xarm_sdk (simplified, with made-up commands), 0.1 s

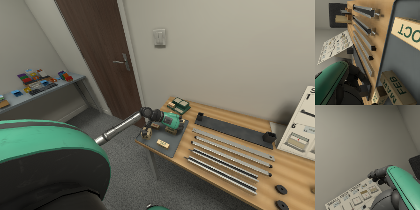R 268 -456 376, 83 50 -24, 56 -74 39, 96, tips 15 -12 123, 21 106 124, 4 106 125, -13 107 122, -28 104 102. L 514 228 51, 72 -3 -70, 4 100 -1, 25, tips 15 -19 125, 15 -75 126, 6 -44 74, -10 -40 66, -21 -39 60. Base. Head 36 32. Camera 140 53 532, 60 50 -63, 58 -81 -9
right.set_servo_cartesian([267.7, -456.1, 376.2, 122.1, -62.9, 92.0])
right.set_gripper_position(850)
right.move_thumb(15.0, -12.0, 123.1)
right.move_index(21.1, 105.6, 124.2)
right.move_middle(3.9, 106.3, 125.3)
right.move_ring(-12.5, 106.7, 121.6)
right.move_little(-28.1, 104.4, 102.2)
left.set_servo_cartesian([514.3, 228.4, 51.3, -179.6, 45.8, 178.0])
left.set_gripper_position(221)
left.move_thumb(15.1, -19.3, 124.7)
left.move_index(15.4, -74.6, 125.6)
left.move_middle(6.1, -44.0, 74.4)
left.move_ring(-9.8, -40.4, 66.5)
left.move_little(-21.3, -39.1, 59.7)
base.move(0.0, 0.0, 0.0)
head.move(35.9, 31.8)

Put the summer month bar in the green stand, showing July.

right.set_servo_cartesian([267.7, -456.3, 376.1, 122.1, -62.9, 92.0])
left.set_servo_cartesian([526.0, 229.5, 37.9, -180.1, 45.5, 178.1])
left.set_gripper_position(160)
left.move_thumb(15.0, -26.3, 123.7)
left.move_index(15.4, -68.6, 124.5)
left.move_middle(6.1, -43.9, 73.3)
left.move_ring(-9.8, -40.4, 65.5)
left.move_little(-21.4, -39.1, 59.3)
